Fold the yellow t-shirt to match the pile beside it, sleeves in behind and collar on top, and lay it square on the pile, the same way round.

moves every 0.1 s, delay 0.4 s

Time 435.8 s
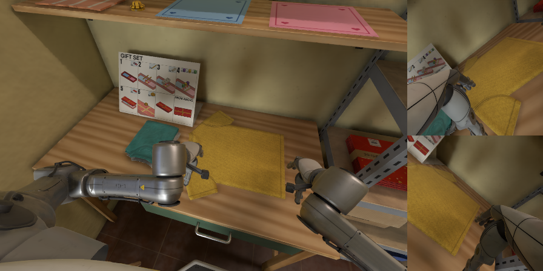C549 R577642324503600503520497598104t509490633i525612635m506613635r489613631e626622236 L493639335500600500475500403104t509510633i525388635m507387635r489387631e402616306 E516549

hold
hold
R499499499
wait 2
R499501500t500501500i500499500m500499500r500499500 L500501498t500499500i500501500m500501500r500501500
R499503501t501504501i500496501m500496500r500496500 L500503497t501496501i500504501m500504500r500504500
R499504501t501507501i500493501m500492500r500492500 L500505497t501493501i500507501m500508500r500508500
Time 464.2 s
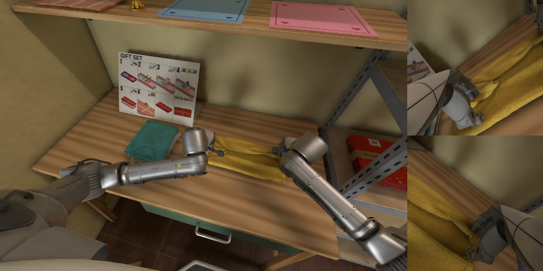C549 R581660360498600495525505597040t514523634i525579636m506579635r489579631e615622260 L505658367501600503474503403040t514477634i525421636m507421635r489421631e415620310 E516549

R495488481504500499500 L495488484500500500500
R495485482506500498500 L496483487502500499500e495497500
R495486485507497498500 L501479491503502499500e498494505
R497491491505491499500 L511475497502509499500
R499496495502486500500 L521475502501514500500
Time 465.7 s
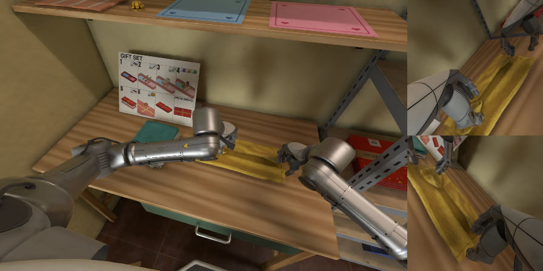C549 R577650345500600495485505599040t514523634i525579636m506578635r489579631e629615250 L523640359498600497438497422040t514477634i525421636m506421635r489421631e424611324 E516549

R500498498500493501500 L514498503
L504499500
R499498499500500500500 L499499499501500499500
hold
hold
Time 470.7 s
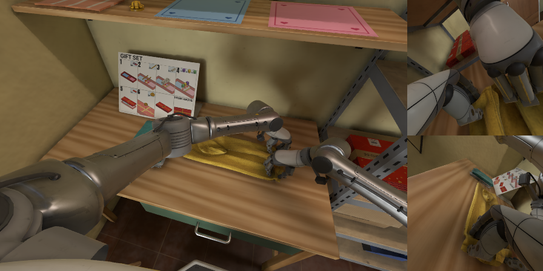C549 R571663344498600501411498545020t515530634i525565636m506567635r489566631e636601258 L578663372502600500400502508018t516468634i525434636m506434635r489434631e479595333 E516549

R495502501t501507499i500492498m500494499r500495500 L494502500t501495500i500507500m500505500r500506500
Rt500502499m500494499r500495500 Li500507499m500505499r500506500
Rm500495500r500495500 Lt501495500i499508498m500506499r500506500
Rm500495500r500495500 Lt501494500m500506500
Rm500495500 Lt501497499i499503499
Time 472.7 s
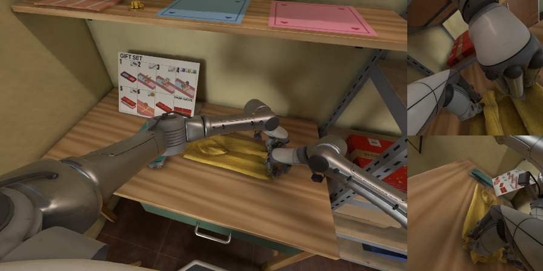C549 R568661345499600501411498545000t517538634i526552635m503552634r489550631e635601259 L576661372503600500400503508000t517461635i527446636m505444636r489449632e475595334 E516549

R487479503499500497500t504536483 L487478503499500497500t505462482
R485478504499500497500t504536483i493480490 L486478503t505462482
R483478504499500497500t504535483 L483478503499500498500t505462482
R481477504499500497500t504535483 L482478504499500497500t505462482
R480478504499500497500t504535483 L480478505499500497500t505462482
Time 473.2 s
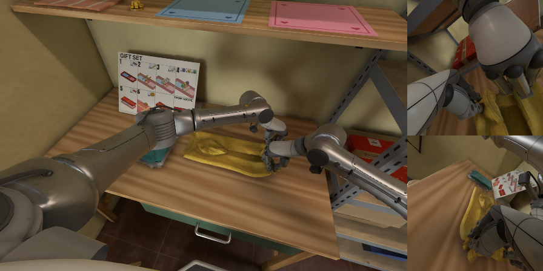C549 R564651346503600500411503545000t517539634i526553635m506553635r489551631e635598263 L572651373506600499401506508000t517461635i527446636m505444636r489449632e467593337 E516549

R478480505499500497500t504535483 L478480505499501497500t505462482
R477481506499500497500t504535483 L477481505t505462482
R476483506499500497500t504535483 L476483506499500498500t505462482
R475484506499500497500t504535483 L476484507499500497500t505462482
R475486506499500497500t504535483 L476487506499500497500t505462482
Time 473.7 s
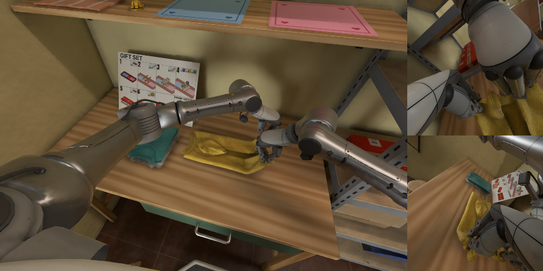C549 R557641348508600498411508545000t517539634i526553635m504552635r489551631e632594272 L564641375511599498401511508000t517461635i527446636m505444636r489449632e456590340 E516549

R475488506500499497500t504535483 L476488506499500498500t505462482e481494502
R476490505500499497500t504535483 L477490506499500498500t505462482e482494502
R477491505499500498500t504535483 L478492506499500498500t505462482
R479493505499500498500t504535483 L479494505499500498500t505462482
R481495505500500498500t504535483 L480494505499500498500t505462482
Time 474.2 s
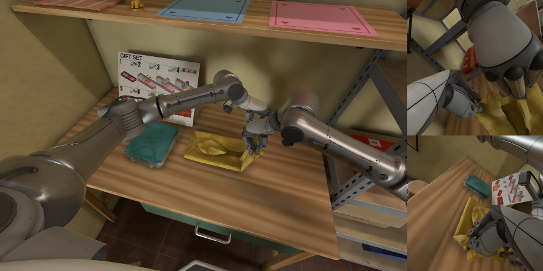C549 R544632351514599496412514545000t517539634i526553635m504552635r489551631e625591284 L552632378516599497402516508000t517461635i527446636m505444636r489449632e444589341 E516549

R483496504500500498500t504535483 L483496504t505462482
R485497503500500498500t504535483 L486497503499500499500t505462482
R490498501t504535483 L491498501t505462482
Rt504535483 Lt505462482
Rt504535483 Lt505462482
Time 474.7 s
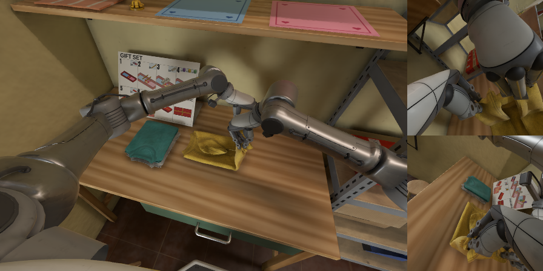C549 R533629354518598496412518544000t517539634i526553635m504552635r489551631e616589293 L541629381520598496402520507000t517461635i527446636m505444636r489449632e434587340 E516549

Rt504535483 Lt505462482
R501499499t504535483 Lt505462482
Rt504535483 Lt505462482
Rt504535483 Lt505462482
Rt504535483 Lt505462482
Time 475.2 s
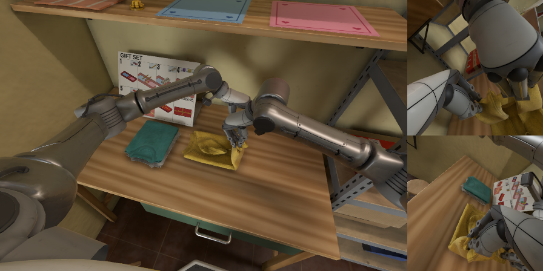C549 R530628355520598496412519544000t517539634i526553635m504552635r489551631e612588296 L538628382521598495402521507000t517461635i527446636m505444636r489449632e431587340 E516549

Rt504535483 Lt505462482
Rt504535483 Lt505462482
Rt504535483 Lt505462482
Rt504535483 Lt505462482
Rt504535483 Lt505462482
Rt504535483 Lt505462482
Rt504535483 Lt505462482
Rt504535483 Lt505462482
Rt504535483 Lt505462482
Rt504535483 Lt505462482
Rt504535483 Lt505462482
Rt504535483 Lt505462482
Rt504535483 Lt505462482
Rt504535483 Lt505462482
Rt504535483 Lt505462482
Rt504535483 Lt505462482
Rt504535483 Lt505462482
Rt504535483 Lt505462482
Rt504535483 Lt505462482
Rt504535483 Lt505462482
Rt504535483 Lt505462482
Rt504535483 Lt505462482
Rt504535483 Lt505462482
Rt504535483 Lt505462482
Rt504535483 L499499499t505462482
R495499500t504535483 L495499500t505462482
R490498503500500501500t504535483 L490499502500500499500t505462482
R485499504500500500500t504535483 L485499504500500498500t505462482
R482499504500500499500t504535483 L482499505t505462482
R480500504500500498500t504535483 L481500505499501498500t505462482
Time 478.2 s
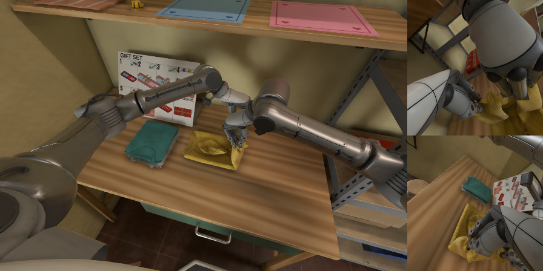C549 R530628355519598496412519544000t517539634i526553635m504552635r489551631e612588296 L537628382520598495402521507000t517461635i527446636m505444636r489449632e431587340 E516549

R479502505500500498500t504535483 L480501505499500498500t505462482
R478503506500500498500t504535483 L478503505499500498500t505462482
R478504506500500497500t504535483 L477505505499500498500t505462482
R477507505499500497500t504535483 L476507506499500498500t505462482
R476508505499500498500t504535483 L477508506500500498500t505462482
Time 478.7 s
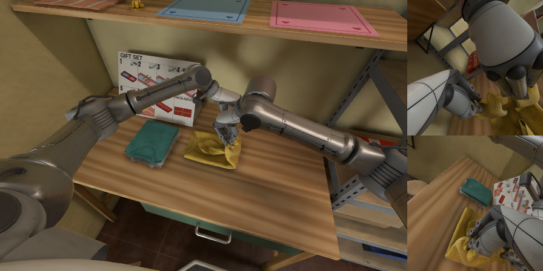C549 R522628357520598495413520544000t517539634i526553635m504552635r489551631e606588300 L530628384523597494403523508000t517461635i527446636m505444636r489449632e425587338 E516549

R477510505500500498500t504535483 L478510506499500498500t505462482
R478512505500500497500t504535483 L478512505499500497500t505462482
R479513505500500497500t504535483 L479514505t505462482
R480515505500500497500t504535483 L480515505500500498500t505462482i492522489e496505496
R482516504500500498500t504535483 L483516504499500498500t505462482e499505497
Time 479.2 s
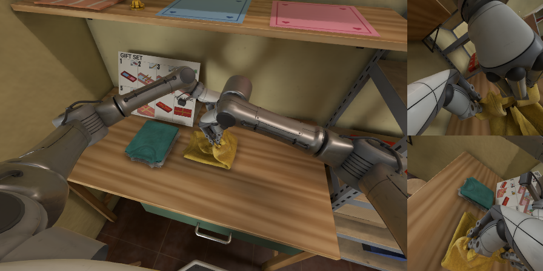C549 R509632360525596493414526544000t517539634i526553635m504552635r489551631e593587306 L517632388528596493404528507000t517461635i527446636m505443636r489449632e418590335 E516549

R484517504500500498500t504535483 L484517504499500498500t505462482e501507496
R486517503500500498500t504535483 L486518503499500498500t505463482e503509496
R487518502500500498500t504535483 L488518502500500498500t505463482e504509496
R489518501500500498500t504535483 L490518502500500498500t505463482e506509497
R491517502500500498500t504535483 L491517502500500498500t505463482e507508498
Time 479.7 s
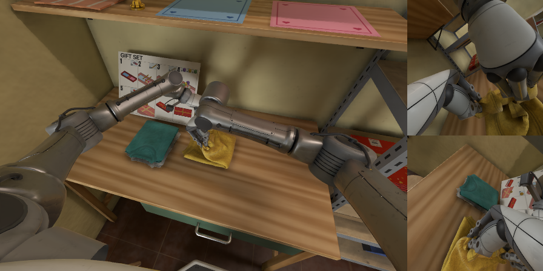C549 R499640363531595492415531543000t517539634i526553635m504552635r489551631e580588310 L507640391532594492406533507000t517460635i526445636m505444636r489449632e414593331 E516549

R493516501500500498500t504535483 L493516501499500498500t505463482
R494515500500500498500t504535483 L494514501t505463482
R496513500t504535483 L496513500500500499500t505463482
R497511499501500499500t504535483 L497511499500500499500t505463482
R499507499t504535483 L499507499t505463482
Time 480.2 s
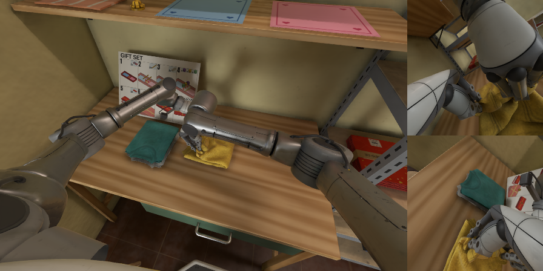C549 R493650365535593491417535543000t517539634i526553635m504552635r489551631e570591310 L501650393536593491407537506000t517460635i526445636m505444636r489449632e415598329 E516549

R500502499500500499500t504535483 Lt505463482
Rt504535483 Lt505463482
Rt504535483 L500499498t505463482
Rt504535483 Lt505463482
Rt504535483 Lt505463482
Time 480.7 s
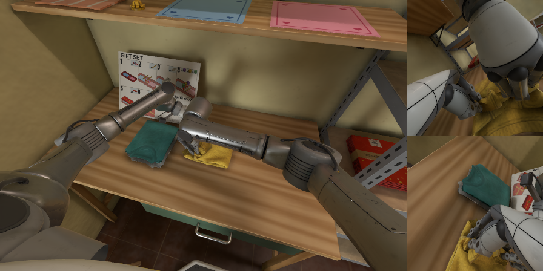C549 R491656366537592491418537543000t517539634i526553635m504552635r489551631e565593309 L499656393538592490408539506000t517460635i526445636m505444636r489449632e417601328 E516549

R501499498t504535483 Lt505463482
Rt504535483 L501498499t505463482
Rt504535483 Lt505463482
R501499498t504535483 Lt505463482
Rt504535483 L501499498t505463482
Rt504535483 Lt505463482
R502497498500500501500t504535483 L502497498t505463482
R505493496501500503500t504535483 L503492499t505463482
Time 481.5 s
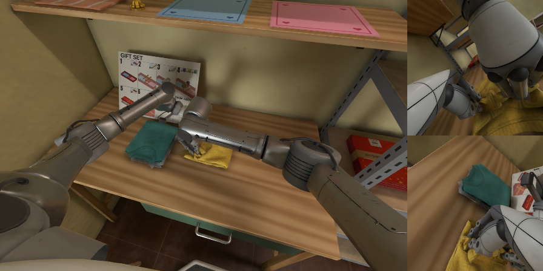C549 R491656366537592491418538543000t517539634i526553635m504552635r489551631e564592309 L499656393538592490408538506000t517460635i526445636m505444636r489449632e417600328 E516549

R509486494501500504500t504535483 L507485499t505463482
R514478494501500503500t504535483 L512477497t505463482
R517471494501500502500t504535483 L517471494501500501500t505463482
R520468493501500502500t504535483e527488502 L520468493501500502500t505463482
R523470492500500502500t504535483 L523470492501500503500t505463482e503486510
R526475492500500503500t504535483 L526475492t505463482e507487510
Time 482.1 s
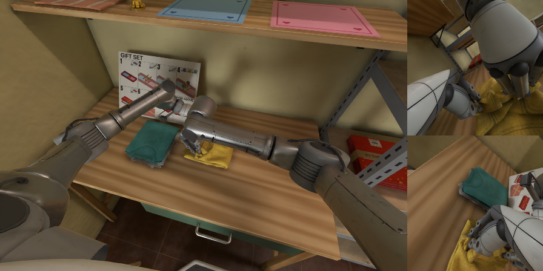C549 R494652364534594492416534543000t517539634i526553635m504552635r489551631e569593309 L501652393538592490408538506000t517460635i526445636m505444636r489449632e417600328 E516549

R526481492t504535483 L525480492501500502500t505463482e510491509
R524488492500500502500t504535483 L524487492501500502500t505463482
R519494493500500502500t504535483 L519493493t505463482
R512501495t504535483 L511500495t505463482
R502506498499500500500t504535483 L502505498t505463482
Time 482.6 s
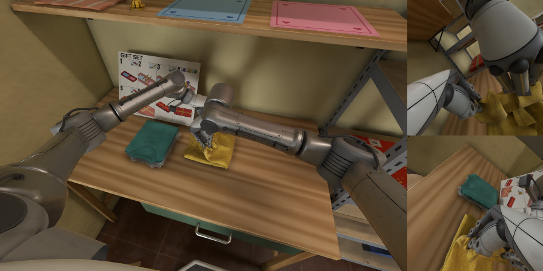C549 R505638361529595494415529544000t517539634i526553635m504552635r489551631e584589309 L512639390534594491406535507000t517460635i526445636m505444636r489449632e416594332 E516549

R493510502499500498500t504535483 L493509501500500499500t505463482
R485513503499500497500t504535483 L485513503500500498500t505463482
R480517504t504535483 L480518505499500498500t505463482
R478521505500500498500t504535483 L478522505499500498500t505463482
R479524505499500497500t504535483 L479523505499500497500t505463482
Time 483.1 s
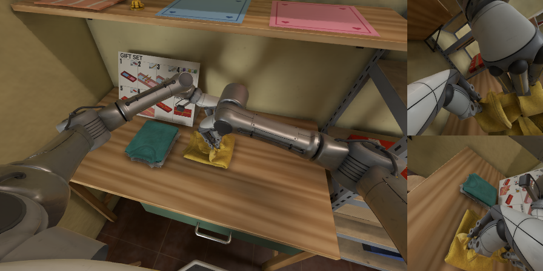C549 R510638360527596493414528544000t517539634i526553635m504552635r489551631e592589306 L518638389532594492406533507000t517460635i526445636m505444636r489449632e419593334 E516549

R481524504499500496500t504535483 L481524504499500496500t505463482
R485521503500500497500t504535483 L485521503499500497500t505463482
R490517502501500497500t504535483 L490518501499500498500t505463482
R494512500500500498500t504535483 L495512500500500498500t505463482
R496508499500500498500t504535483 L497507499t505463482
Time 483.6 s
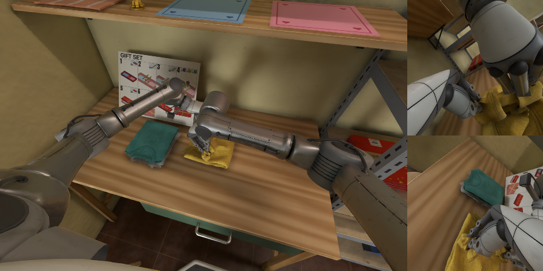C549 R500649363533594491416533543000t517539634i526553635m504552635r489551631e580592308 L508649391537592491408538506000t517460635i526445636m505444636r489449632e418598330 E516549

Rt504535483 L499503499t505463482
Rt504535483 L500500499500500500500t505463482
Rt504535483 Lt505463482
Rt504535483 Lt505463482
R500499499500500501500t504533485i494482491m502492495r500501500 L499499499t504465484i493521490m501512494r500499500
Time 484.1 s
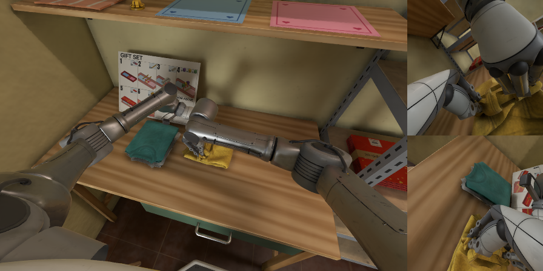C549 R496656364537592490418538543000t517539634i526553635m504552635r489551631e570593309 L504656392541591490409542506000t517460635i526445636m505444636r489449632e419602328 E516549

R497500501500500502500t502519492i497497498m502501498r500507501 L496499500500500501500t502480491i497506497m501502496r500492500
R494500502501500502500t499498499i500514501m502512500r500517501 L493500500501500502500t499502498i499490500m501488499r500483501
R492500501501500503500t498487500i500520500m500516500r500520501 L492500500501500504500t498513499i500483500m500486499r500480501e498493503
R494500501502500505500t497483501i499519499m500515500r500514500 L492500500502500505500t497516500i499482499m500485500r500487500
R496500500503500508500i499513499m500515501r500509499 L495498501502500507500i499486499m500490500r500491499
R499500499503500509500t499495501i500504500m500508501r500505499 L498499500503500509500t499505500i499495499m500495500
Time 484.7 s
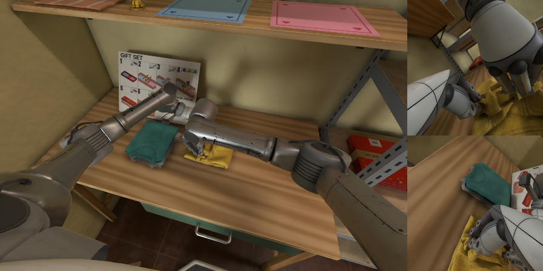C549 R495656364536593491417537543000t517540634i525554636m507553635r489553632e570594309 L503656393541591489409542506000t517460635i526444636m507443636r489447632e419602328 E516549

R500500499503500510500t500500501 L500499499503500511500
R499500499503500511500t500502500 L498499499503500511500t500499500
R497500500503500511500i500499500m500499500 L497499500503500510500
R495500500503500510500 L495499500504500510500
R493500501503500510500 L493499501503500510500
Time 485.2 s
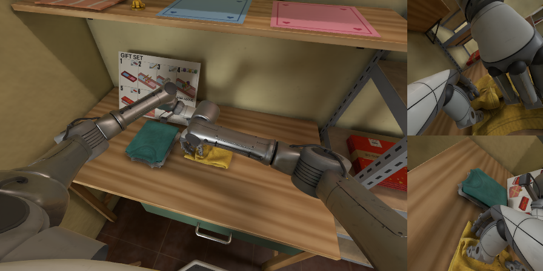C549 R492657365527596494414527544034t514525634i524576635m506575635r489574631e572597307 L499657393531595492405532507034t515474634i525424635m507425635r489426632e417599329 E516549

R492500501503500509500 L491499501503500509500
R490500502502500508500 L490499501502500508500
R488500502502500507500 L489499502502500507500
R487499502502500505500 L487499503502500505500
R486499503501500503500 L486499503
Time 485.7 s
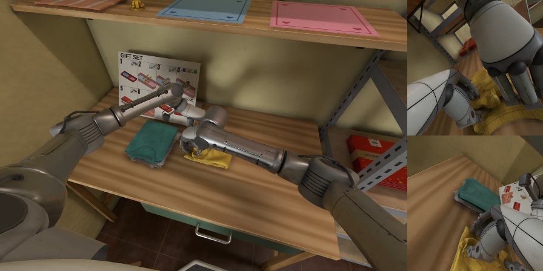C549 R489658366508600498411508545032t515527634i525575636m506575635r489575631e576602302 L496658394513599497401513508032t515473634i525425635m507425635r489425631e415594331 E516549

R486499503 L486499503
R486498503 L486498503
R487497502 L487497503e497494502
R489496502 L488495502e497493502
R490492501 L491491501
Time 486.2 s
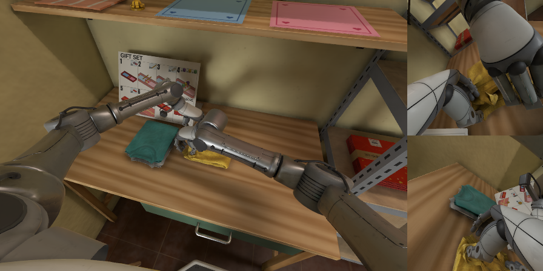C549 R482658368498600501411498545032t515527634i525575636m506574635r489575631e573605301 L489658396502600500400502508032t515473634i525425635m507425635r489425631e413592332 E516549

R493487501 L493488500
R497482500 L496483500
R504477498 L498480500500499501500
R517471494500499500500 L500481498500496501500
R530468491500498500500 L500484497500495500500
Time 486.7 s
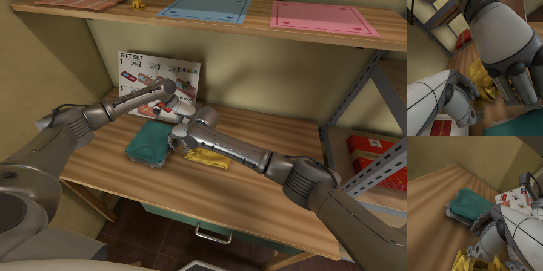C549 R475657369498600501411498545032t515527634i525575636m506574635r489575631e567603303 L482656398503600500400503508032t515473634i525425635m507425635r489425631e410589331 E516549

R540472491500498500500e539488501 L499485497500494500500
R544480491499497499500 L499486497500494500500
R546486492499497499500 L498487497500494501500
R546490492 L497487497500494501500
R546493492499498499500 L497487497500494500500
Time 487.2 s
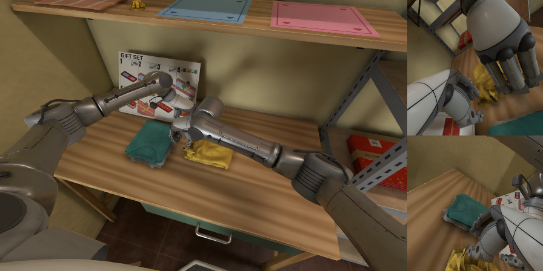C549 R478646369498600501410497544032t515527634i525575636m506574635r489575631e575600304 L481649398502600500400502505032t515473634i525425635m507425635r489425631e406585331 E516549

R544495493499497499500 L497488496500494500500
R542496494 L497489495500495500500
R541498494499498500500 L496489495500495500500
R539498494499498500500 L496490495500495500500
R536499494499498499500 L496491495500496500500
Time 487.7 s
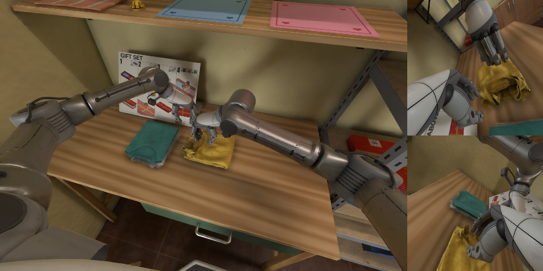C549 R503637365499600501408498540032t515527634i525575636m506574635r489575631e595596301 L479642397501600500400501493032t515473634i525425635m507425635r489425631e400582329 E516549

R533499494499498499500 L496492495500496500500
R531499495 L496494495500496501500
R529500496 L496495495500497501500
R526500496500499499500 L496495494500497500500
R523500496 L496495495500497500500
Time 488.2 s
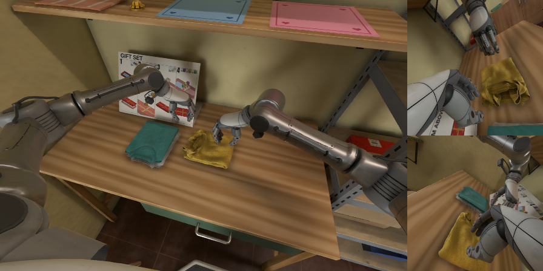C549 R523636363499600501407499536032t515527634i525575636m506574635r489575631e610593295 L477637395501600500401501484032t515473634i525425635m507425635r489425631e395580327 E516549

R518500496499499500500 L497497496500498500500
R510500497499499500500 L499498497
L500499498
hold
R500499499
